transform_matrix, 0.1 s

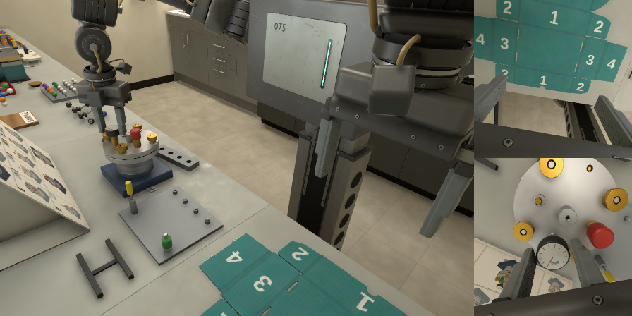R 490 -279 167, 0 0 -100, -66 75 0, 44. L 424 346 323, 0 0 -100, 0 -100 0, 110. Base. Camera 697 438 517, -56 -63 -53, -76 65 3
right matrix: -0.753 -0.657 -0.002 0.490 -0.657 0.753 -0.001 -0.279 0.002 0.001 -1.000 0.167; gripper: 0.044
left matrix: 1.000 0.001 0.000 0.424 0.001 -1.000 0.000 0.346 0.000 0.000 -1.000 0.323; gripper: 0.110
base: 0.000 0.000 0.000

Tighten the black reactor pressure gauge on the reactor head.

right matrix: -0.291 -0.957 -0.002 0.490 -0.957 0.291 -0.002 -0.279 0.002 0.001 -1.000 0.167
